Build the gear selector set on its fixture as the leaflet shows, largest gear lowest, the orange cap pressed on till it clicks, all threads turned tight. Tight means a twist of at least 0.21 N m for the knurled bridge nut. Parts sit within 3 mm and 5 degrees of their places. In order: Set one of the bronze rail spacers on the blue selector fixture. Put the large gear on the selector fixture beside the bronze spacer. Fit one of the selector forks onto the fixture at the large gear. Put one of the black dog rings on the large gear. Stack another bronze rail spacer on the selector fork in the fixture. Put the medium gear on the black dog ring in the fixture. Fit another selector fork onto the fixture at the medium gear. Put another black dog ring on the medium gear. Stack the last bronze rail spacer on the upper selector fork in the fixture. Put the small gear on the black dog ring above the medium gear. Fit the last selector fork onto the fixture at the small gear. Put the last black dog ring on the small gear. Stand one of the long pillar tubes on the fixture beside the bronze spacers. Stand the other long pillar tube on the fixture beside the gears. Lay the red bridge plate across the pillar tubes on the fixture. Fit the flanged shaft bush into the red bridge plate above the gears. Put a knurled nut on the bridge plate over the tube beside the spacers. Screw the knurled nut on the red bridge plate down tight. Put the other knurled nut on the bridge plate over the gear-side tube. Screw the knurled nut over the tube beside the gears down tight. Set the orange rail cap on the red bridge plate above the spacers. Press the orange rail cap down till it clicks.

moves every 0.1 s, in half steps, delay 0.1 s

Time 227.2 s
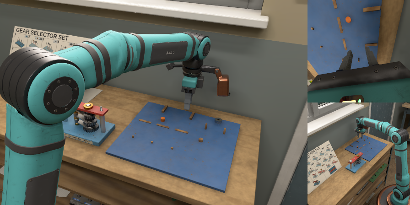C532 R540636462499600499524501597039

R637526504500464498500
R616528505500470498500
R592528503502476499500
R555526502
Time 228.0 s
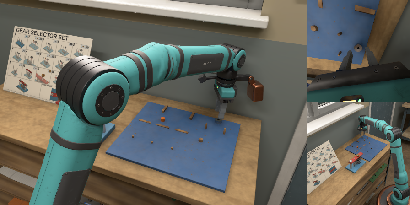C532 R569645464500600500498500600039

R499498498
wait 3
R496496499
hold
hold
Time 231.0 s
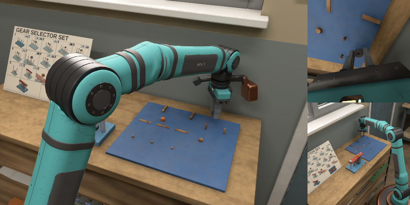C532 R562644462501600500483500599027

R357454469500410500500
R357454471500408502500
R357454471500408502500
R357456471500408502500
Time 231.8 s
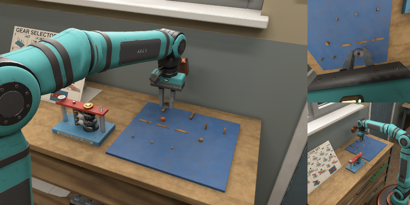C532 R513629452500600500404500529027

R355454471500408502500
R355456471500410502500
R357456471500410502500
R365458471500414502500
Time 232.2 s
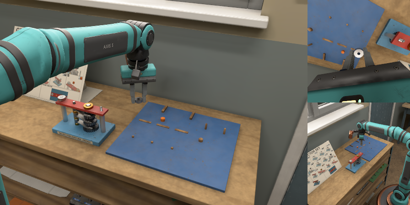C532 R488622447501600500404501473027

R375460474500420502500
R396472479500434502500
R418484483500448502500
R449502489500468502500
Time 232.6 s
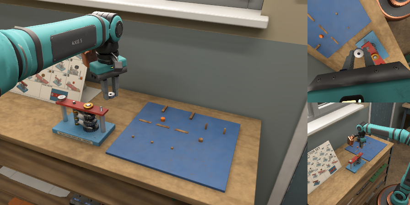C532 R466615442501600500428501430027

R472512495500482502500
R490512498
R496506499
hold
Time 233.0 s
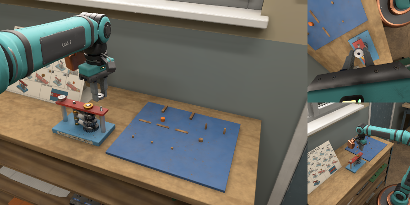C532 R459617441500600500440500420027

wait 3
R500498498
hold
hold
R502512499
R503524497
R503532497
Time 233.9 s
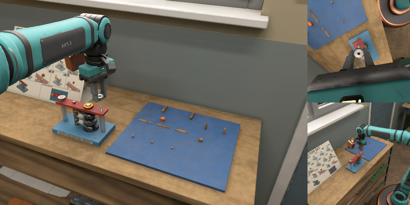C532 R459617441500600500440500420027

R501528496
R500522498
R500516498
R500510498
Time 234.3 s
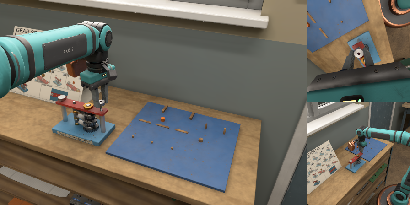C532 R460623441500600500440500420027

R499506498
R500506498
hold
hold
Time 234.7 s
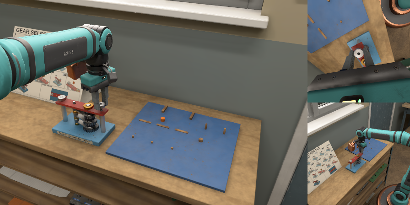C532 R460625441500600500440500420027

hold
R500506498
R500512498500504498500
R500512498500522498500
R500504500500548500500
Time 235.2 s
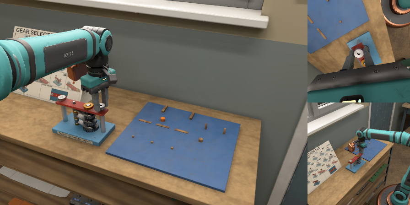C532 R460627441500600500439500421027

R500500500502584500500
R500500500502608500500
R500500500502598499500
R500500500500574498500
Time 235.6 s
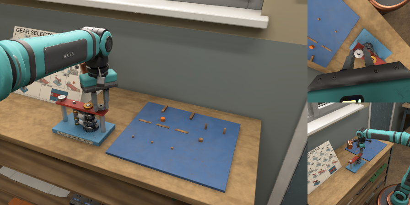C532 R459627441500600500408500460026

R500500500500554498500
R500500500502548500500
R502500500502546500500
R502500500502544499500
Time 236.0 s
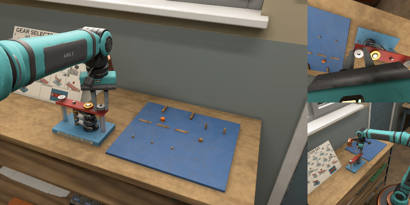C532 R459627441500600500400500493026

R501500502500544498500
R501500502500546498500
R501500502500546500500
R501500502502546499500
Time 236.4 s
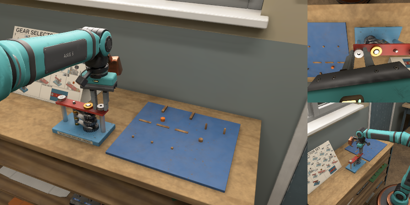C532 R459627441500600500402500520026

R501500502502544499500
R502500500502546499500
R502500500502546500500
R502500500502546500490
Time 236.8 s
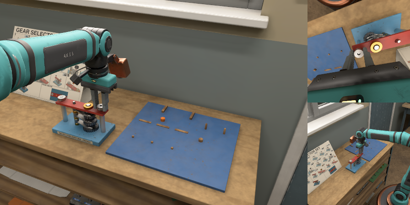C532 R459627441500600500411500546026

R502500500500544498500
R502500500500544498500
R500498498500488500500
hold
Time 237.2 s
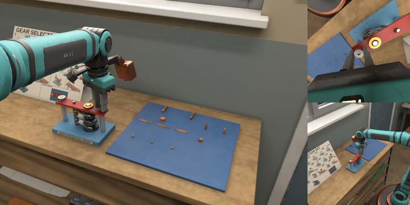C532 R459627441500600500426500568026

hold
hold
hold
R500498498500512500500
R500498498500524500500
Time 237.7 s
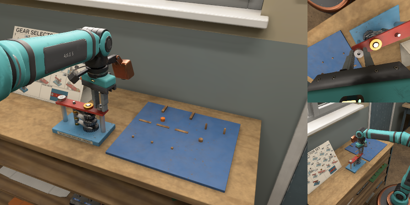C532 R459627441500600500417500556026

R500498498500534500500
R500498498500536500500
R500498498500526500500
hold
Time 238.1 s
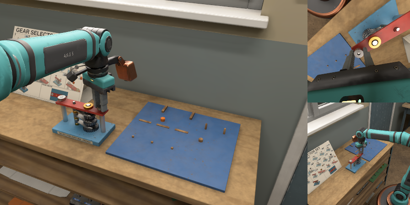C532 R459627441500600500428500569026

hold
hold
R500498498502512500500
R500498498502524500500
